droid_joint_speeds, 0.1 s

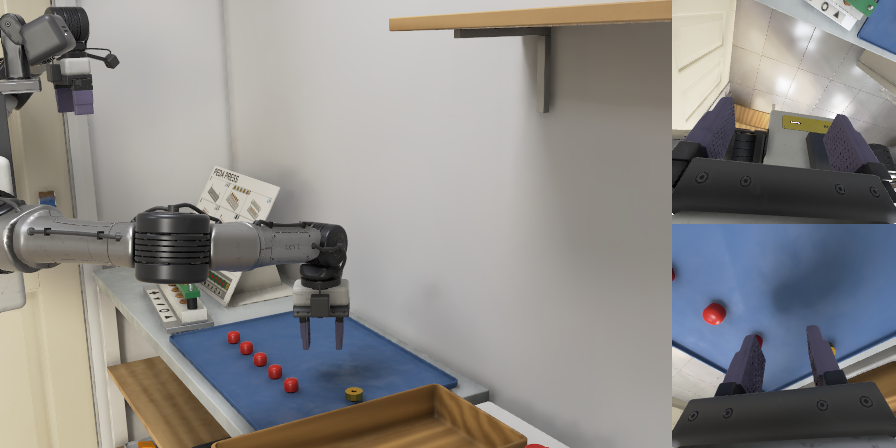R joints 106 73 -117 96 94 -78 -30, 481 -500 83, 0 1 -100, 77 -64 -1, 46. L joints 132 38 -78 112 138 -109 86, 309 140 468, 0 0 -100, 0 -100 0, 94. Torso joints 291. Base. Camera -292 -1592 596, 58 78 -22, 80 -60 -3

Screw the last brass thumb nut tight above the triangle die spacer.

[-0.15, 0.15, -0.04, -0.45, -0.01, 0.19, -1.19, 0.51, 0.00, 0.00, 0.00, 0.00, 0.00, 0.00, 0.00, 0.00, -0.001, 0.000, 0.000, 0.00]
